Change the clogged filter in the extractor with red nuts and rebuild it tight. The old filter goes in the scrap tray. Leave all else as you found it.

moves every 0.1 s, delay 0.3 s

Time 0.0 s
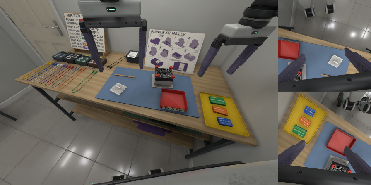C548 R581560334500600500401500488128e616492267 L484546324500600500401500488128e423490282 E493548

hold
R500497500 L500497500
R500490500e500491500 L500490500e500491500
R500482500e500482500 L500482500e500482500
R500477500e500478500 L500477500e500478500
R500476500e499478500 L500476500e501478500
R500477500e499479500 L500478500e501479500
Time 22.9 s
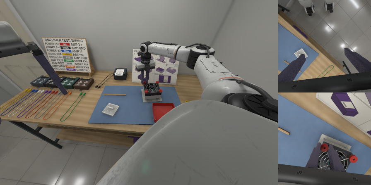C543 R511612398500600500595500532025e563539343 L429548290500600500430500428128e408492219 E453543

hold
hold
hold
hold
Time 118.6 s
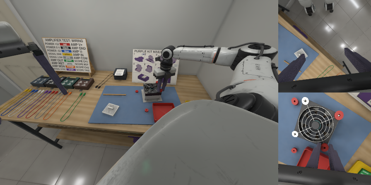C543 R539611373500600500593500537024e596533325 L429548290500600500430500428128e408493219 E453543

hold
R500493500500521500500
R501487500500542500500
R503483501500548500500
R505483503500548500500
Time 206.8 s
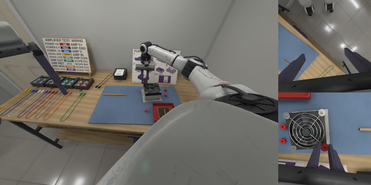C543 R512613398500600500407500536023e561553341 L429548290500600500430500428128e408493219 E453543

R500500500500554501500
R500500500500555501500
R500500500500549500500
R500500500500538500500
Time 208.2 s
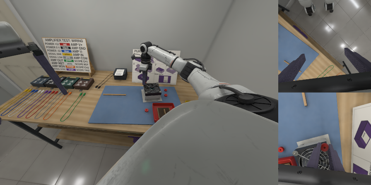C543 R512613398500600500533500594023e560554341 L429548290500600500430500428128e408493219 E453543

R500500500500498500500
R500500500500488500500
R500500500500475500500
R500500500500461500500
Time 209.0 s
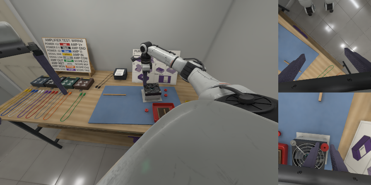C543 R512613398500600500488500599034e561554341 L429548290500600500430500428128e408493219 E453543

R499500500500445500500
R500500500500445500500
R500500500500445500500
R500500500500446500500
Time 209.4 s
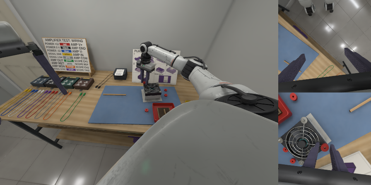C543 R512612397500600500419500558034e561552341 L429548290500600500430500428128e408493219 E453543

R500500500500446500500
R500500500500445500500e501494501
R500500500500445500500
R500500501500445500500
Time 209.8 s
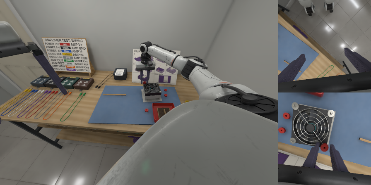C543 R511612397500600500402500479034e561552341 L429548290500600500430500428128e408493219 E453543

R500500500500445500500
R500500500501446500500
R500500500501446500500
R500500500500445500500
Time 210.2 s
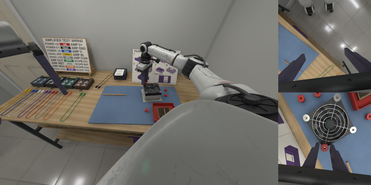C543 R511613398500600500460500408034e561550342 L429548290500600500430500428128e408493219 E453543

R500500500500445500500
R500500500500445500500
R500500500500445500500e500495501
R500500500500445500500
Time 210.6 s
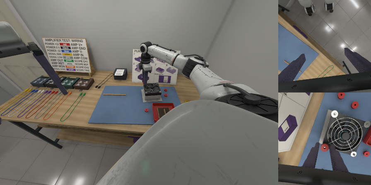C543 R511613398500600500531500405034e562550342 L429548290500600500430500428128e408493219 E453543

R500500500500446500500
R500500500500446500500
R500500500500447500500
R500500500500456500500
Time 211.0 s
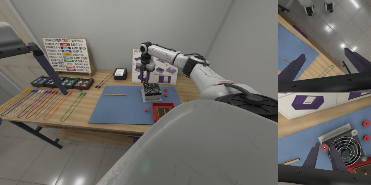C543 R512613398500600500591500459034e562549342 L429549290500600500430500428128e408493219 E453543

R500500500500468500500
R500500500500483501500
R500500500500494501500
hold
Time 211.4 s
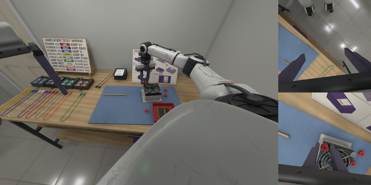C543 R512613398500600500596500529034e562549342 L429549290500600500430500428128e407493219 E453543

R500500500500501500466
hold
hold
hold
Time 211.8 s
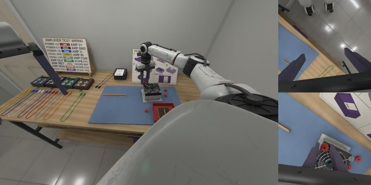C543 R512613397500600500592501538034e562549342 L429549290500600500430500428128e407493219 E453543

R500500500500502500500
R500500500500512500500
R500500500500524500500
R500500500500539500500e500498501
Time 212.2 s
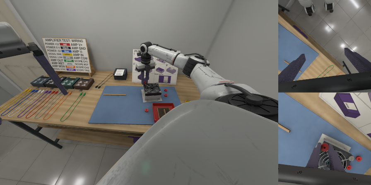C543 R512613397500600500593501537024e562549342 L429549290500600500430500428128e408493219 E453543

R500500500500550499500
R500500500500554499500
R500500500500554500500
R500500500500554500500
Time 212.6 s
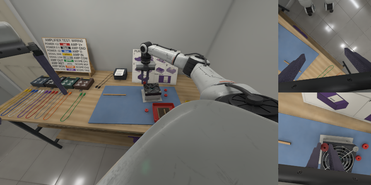C543 R511613398500600500600500493024e562549342 L429549290500600500430500428128e408493219 E453543

R500500500500555500500
R500500500500555500500
R500500500500555500500e499499501
R500500500500555500500
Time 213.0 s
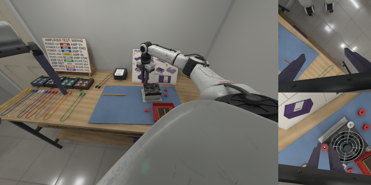C543 R511613398500600500562500422024e562550342 L429548290500600500430500428128e408493219 E453543

R500500500500555500500
R500500500499555500500
R500500500499555500500
R500500500500555500500
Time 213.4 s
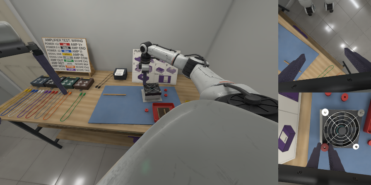C543 R511613398500600500483500401024e562550342 L429548290500600500430500428128e408493219 E453543

R500500500500554500500e502498499
R500500500500554500500
R500500500500555500500
R500500500500555500500
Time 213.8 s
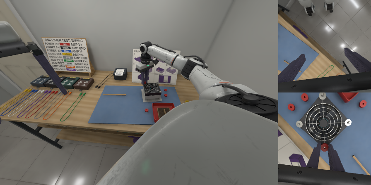C543 R511613398500600500416500446024e561551342 L429548290500600500430500428128e408493219 E453543

R500500500500555500500
R500500500500555500500
R500500500500555500500
R500500500500555500500
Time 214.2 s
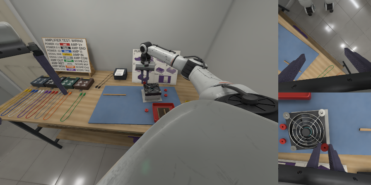C543 R512613398500600500403500526024e561552342 L429549290500600500430500428128e408493219 E453543

R500500500500555500500e501501499
R500500500500555500500
R500500500500553500500
R500500500500543500500
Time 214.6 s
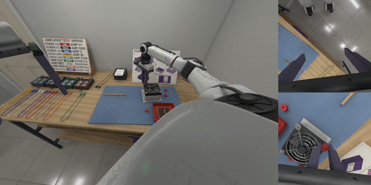C543 R512613398500600500455500589024e561554341 L429549290500600500430500428128e408493219 E453543

R500500500500532500500
R500500500500518500500
hold
hold
